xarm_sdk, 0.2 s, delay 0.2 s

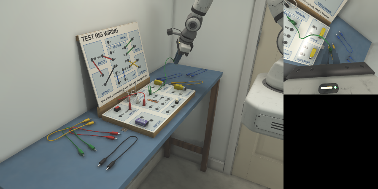R 563 -189 982, 40 -16 -90, 48 -80 35, 11. Base. Camera 91 908 1346, 48 -77 -43, -85 -53 0
arm.set_servo_cartesian([563.4, -189.3, 982.2, 158.8, -13.9, 36.4])
arm.set_gripper_position(82)
base.move(0.0, 0.0, 0.0)

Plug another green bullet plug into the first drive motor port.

arm.set_servo_cartesian([585.6, -160.5, 983.0, 161.5, -30.2, 26.6])
arm.set_gripper_position(1)
base.move(0.2, 0.0, 0.0)
